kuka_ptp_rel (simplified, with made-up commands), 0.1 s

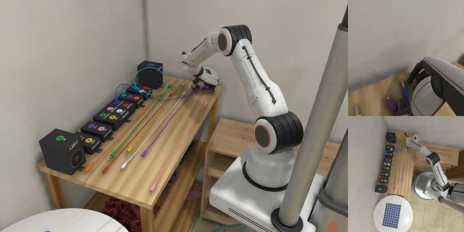R joints 30 49 78 -74 57 127, 640 -510 849, 33 -26 -91, -57 -82 2, 27, tips 24 33 155, 24 100 156, 9 62 105, -14 57 94, -31 55 84. Torso joints 503. Base. Camera -112 773 1620, 50 -67 -55, -80 -60 1

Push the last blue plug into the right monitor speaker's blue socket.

PTP_REL {A1 -0.03, A2 0.41, A3 -0.12, A4 -0.17, A5 -0.15, A6 0.39}
GRIP(27.6)
